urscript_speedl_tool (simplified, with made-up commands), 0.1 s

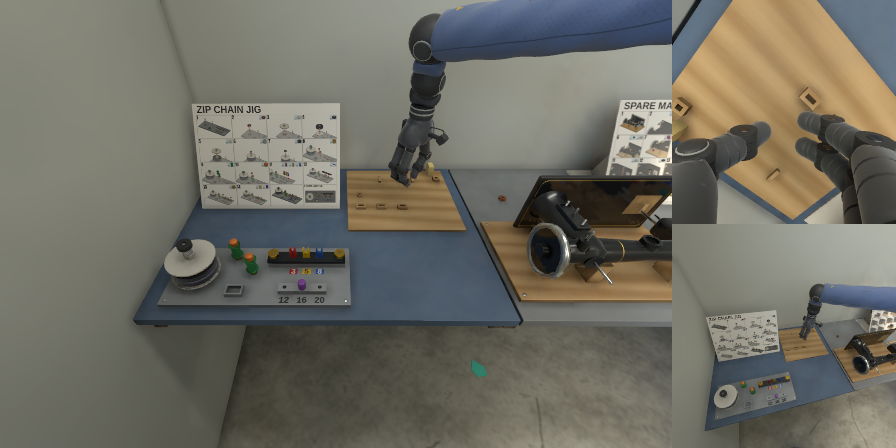R 213 497 744, -1 100 -1, -77 -1 -64, 26, tips 0 -25 177, 15 23 178, -15 24 178. Base. Head -5 43. Camera 593, 0 68 73, 100 0 0

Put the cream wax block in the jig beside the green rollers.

speedl(in_tool([-0.047, -0.219, 0.020, 0.00, 0.01, 0.36]), a=5)
rq_move(211)
set_thumb([0.000, 0.000, 0.000])
set_index([0.000, 0.000, 0.000])
set_middle([0.000, 0.000, 0.000])
set_base([0.000, 0.000, 0.00])
set_head([0.00, 0.00])
